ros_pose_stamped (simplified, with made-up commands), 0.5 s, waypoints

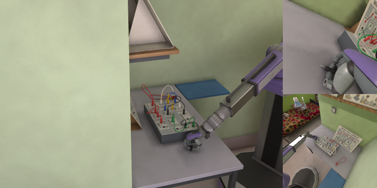R 770 -30 795, 7 8 -99, 50 -87 -4, 0, tips 18 36 104, 19 58 104, 7 32 73, -8 28 66, -17 31 58. Base. Camera 1866 964 1928, -53 -71 -47, -80 60 0
pose: {position: {x: 0.7704, y: -0.0296, z: 0.7950}, orientation: {x: -0.965, y: -0.257, z: -0.043, w: 0.031}}
gripper: {position: 0.0000}
thumb: {thumb_x: 0.0180, thumb_y: 0.0364, thumb_z: 0.1038}
index: {index_x: 0.0191, index_y: 0.0579, index_z: 0.1035}
middle: {middle_x: 0.0066, middle_y: 0.0316, middle_z: 0.0731}
ring: {ring_x: -0.0081, ring_y: 0.0285, ring_z: 0.0664}
little: {little_x: -0.0168, little_y: 0.0306, little_z: 0.0577}
base: {forward: 0.0000, left: 0.0000, turn_left: 0.000}

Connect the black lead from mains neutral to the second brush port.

pose: {position: {x: 0.7706, y: -0.0299, z: 0.8275}, orientation: {x: -0.965, y: -0.257, z: -0.043, w: 0.031}}
gripper: {position: 0.0003}
thumb: {thumb_x: 0.0187, thumb_y: 0.0464, thumb_z: 0.0985}
index: {index_x: 0.0215, index_y: 0.0473, index_z: 0.0971}
middle: {middle_x: 0.0065, middle_y: 0.0323, middle_z: 0.0695}
ring: {ring_x: -0.0080, ring_y: 0.0292, ring_z: 0.0633}
little: {little_x: -0.0160, little_y: 0.0306, little_z: 0.0575}
